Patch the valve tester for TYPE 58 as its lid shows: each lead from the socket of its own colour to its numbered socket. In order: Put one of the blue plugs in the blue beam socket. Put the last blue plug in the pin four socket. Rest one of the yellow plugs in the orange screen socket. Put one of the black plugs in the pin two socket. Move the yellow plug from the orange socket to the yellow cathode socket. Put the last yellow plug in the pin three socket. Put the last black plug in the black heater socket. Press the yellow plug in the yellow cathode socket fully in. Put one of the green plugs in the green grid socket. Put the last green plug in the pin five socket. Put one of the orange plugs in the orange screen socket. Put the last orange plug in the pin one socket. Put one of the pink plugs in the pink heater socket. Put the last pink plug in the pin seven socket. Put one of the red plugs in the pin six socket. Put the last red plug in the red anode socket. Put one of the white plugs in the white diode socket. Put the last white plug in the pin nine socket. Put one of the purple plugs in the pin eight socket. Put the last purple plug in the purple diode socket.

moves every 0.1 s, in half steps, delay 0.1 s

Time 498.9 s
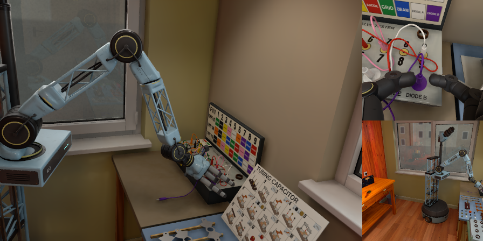C520 R555684579568566531544497410022t500476658i530623659m500521660r470624658e452537554

R501498498480522540500i500502498
R500500500481526542500r500501499
R502498501484530541500i500502498r500502498
R502500501487534541500i500503497
R502504501488540542500e525530505
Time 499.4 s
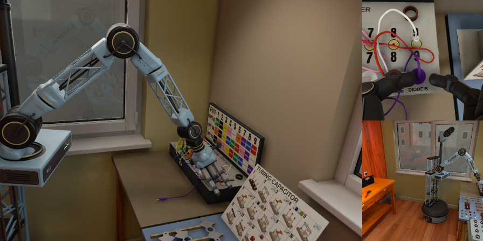C520 R555684578544590505522495403021t500476658i530622659m500521660r470623659e451536554

R502508504491544542500r500503497
R502512504494544542500i500504496
R502512507498544537500
R503512505499540533500
R502512504501530524500t500499500
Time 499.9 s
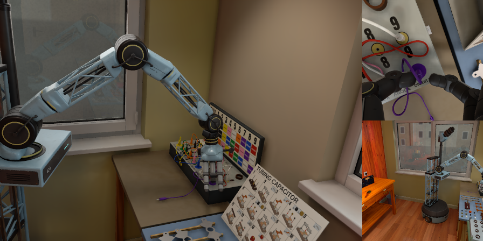C520 R554686578513599492488493401021t500477658i530622659m500521660r470622659e458545556

R502508501500520516500t500501500i500503497m500499500r500502498
R501504498499510507500t500505500m500495500
hold
Ri500503497m500495500
Rt500499500m500495500
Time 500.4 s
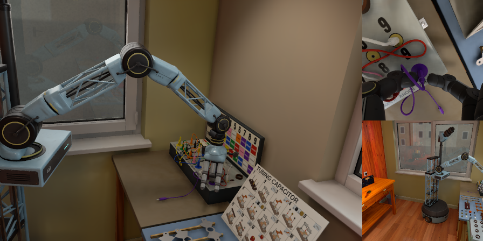C520 R554687579502600491477491403013t500480658i530621660m500517660r470621660e463552557

Rm500495500
R498500499m500495500
Rm500495500
Rt500505498i500503498m500494497r500502498
Rt500510495i500499501m500488492r500498501
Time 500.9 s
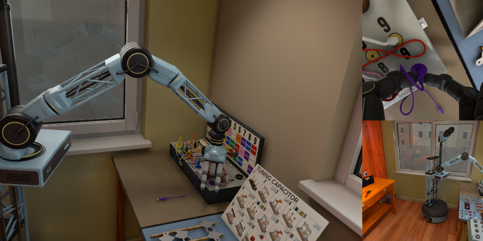C520 R554687579502600491477491403009t500479658i530621660m500511660r470621660e463552557

Rt500514492i500495504m500483488r500494504
R500500500t500513493i500492506r500493506
Rt500514493i500492506m500482489r500495504
Ri500492506r500497502
Ri500492505r500497502
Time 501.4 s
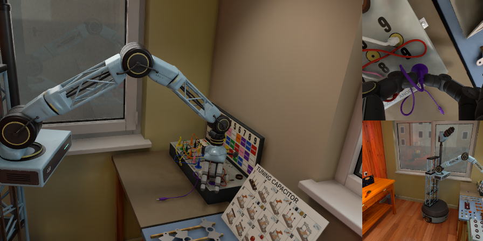C520 R554687579502600491477492403006t500481657i530614666m500511659r470612668e463552557

Ri500492505
R498496499r500497502
R498492499i500494504
R498484499500500497500
R498476499498500496500
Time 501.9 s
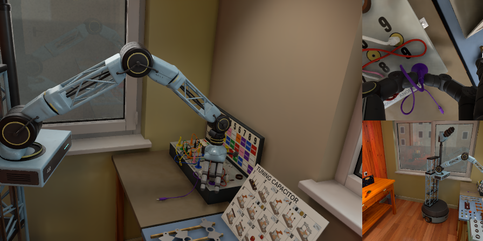C520 R554686579503600491477492403006t500481658i530603673m500511659r470607671e462551557

R498462499i500499500
R500456503498500499500
R507452511498502499500
R513450521498504499500i500498501e492490504
R523460538500506500500i500496502
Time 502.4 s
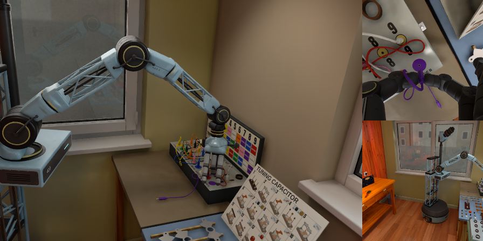C520 R555675581505599489475491404006t500482657i530601674m500511659r470607671e458546558

R534474549500510500500t500514493m500480488
R541492560500510500500
R544506563500510500500
R537522552500510500500
R528532539
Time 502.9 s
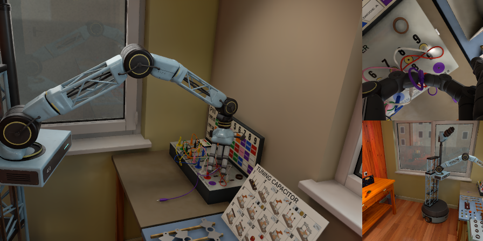C520 R564672594503599489468491406006t500482658i530598675m500511659r470607671e462554565

R515538523500504500500
R506540508
R500536500i500498500
R497526497
R497514497
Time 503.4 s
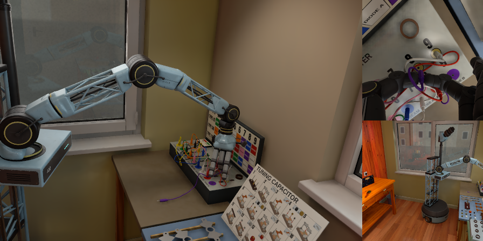C520 R567682598502599489465490407006t500482658i530596676m500511659r470607671e467565569

R498510499i500499501
hold
hold
hold
R499494502500476497500
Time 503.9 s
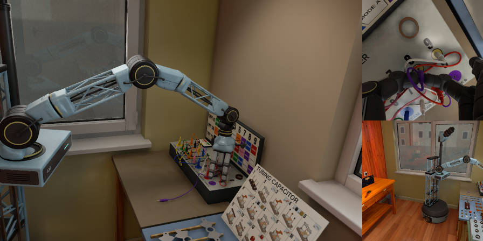C520 R567684598503599489465491407006t500482658i530595677m500511659r470607671e467566569

R499488504503452497500
R499486504503432497500e497472466
R500492503501422498500e500478459
R502496504500418500500
R501498506502418501500
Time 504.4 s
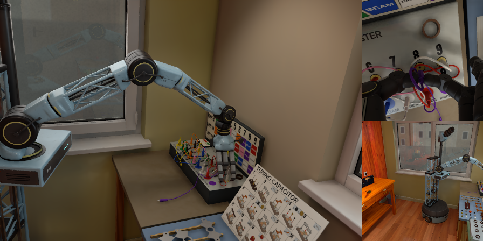C520 R567682599509599493516491402006t500482658i530595677m500511659r470607671e466561564

R499502507502418501500
R498506506502420501500
R498510506501428498500
R498512499501440498500
R503508490502466501500e511510465
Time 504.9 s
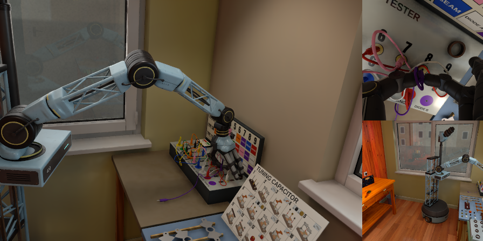C520 R567683601512599500576491436006t500482658i530595677m500511659r470607671e468560554

R507502482502488501500
R506500487
hold
R500500500
hold
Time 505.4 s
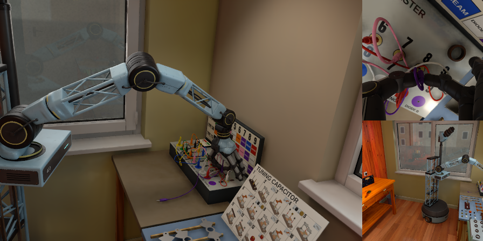C520 R568684598512599502582491444006t500482658i530595677m500511659r470607671e470561549

hold
hold
R499500502498500499500
R500500503
R500502503498500499500
R500506500
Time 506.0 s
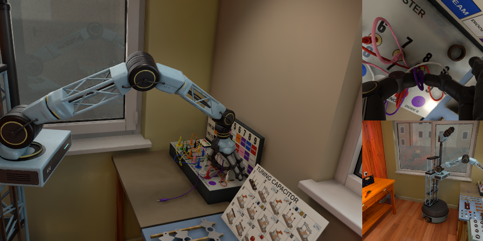C520 R568684599513599501582490444006t500482658i530595677m500511659r470607671e469561550

R500508500
R500508500
hold
R498504499
hold
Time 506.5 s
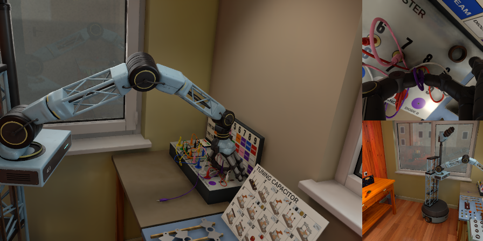C520 R568685599513599501582490444006t500482658i530595677m500511659r470607671e470562550

hold
hold
hold
R501510498
R501518498
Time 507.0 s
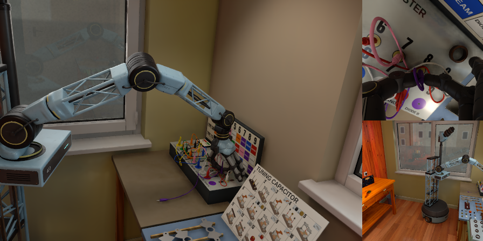C520 R567686599513599501582490444006t500482658i530595677m500511659r470607671e470562550

R501524498
R503526500
R501528496
R499534494
R498526496
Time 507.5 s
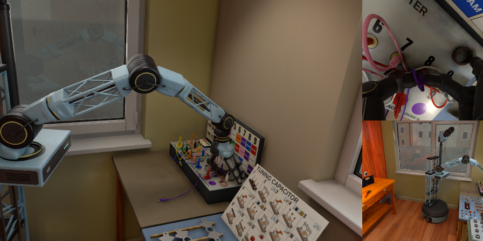C520 R567689599513599501582490444006t500482657i530596676m500511658r470607671e471564551

R498526499
R500526500
R503526497
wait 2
R503514497t500511495i500501499m500482491r500501499
R503502497t500507498i500506497m500491496r500508494
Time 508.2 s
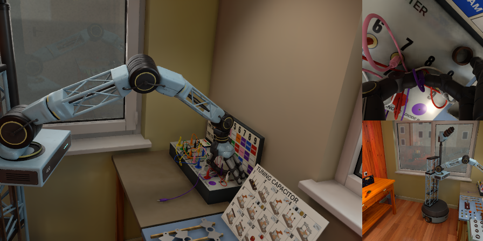C520 R567689599513599502582490444006t500482656i530596676m500512658r470607671e471564551

R503494497t500498501i500517490m500504501r500510493
R499484494t500492502i500521487m500512502r500512491
R495470488t500487501i500518488m500518501r500511491
R488460480t500487501i500514489m500518501r500506495
R479458469t500492499m500514500
